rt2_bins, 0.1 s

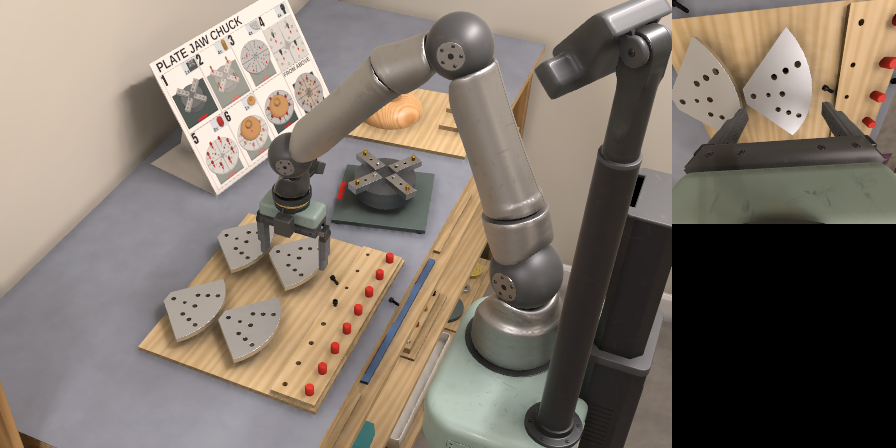R 463 -8 63, 0 0 -100, -100 -1 0, 108. Base. Camera -130 1112 1205, 32 -70 -65, -91 -42 0

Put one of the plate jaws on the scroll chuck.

0 127 132 124 128 128 127 6 128 128 128
